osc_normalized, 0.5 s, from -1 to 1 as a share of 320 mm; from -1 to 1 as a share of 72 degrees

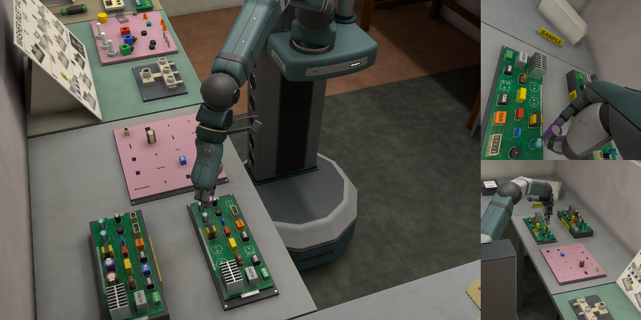R 572 -486 103, -12 0 -99, 79 -61 -10, 7, tips 15 31 124, 15 62 125, 7 45 63. Base. Camera 1323 -670 909, -70 24 -67, 33 94 0

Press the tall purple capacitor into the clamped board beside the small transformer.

[0.067, 0.000, -0.001, -0.001, 0.002, 0.013, 1.00, 0.000, 0.000, 0.000, 0.000, 0.000, 0.000, 0.000, 0.000, 0.000, 0.000, 0.000, 0.000]
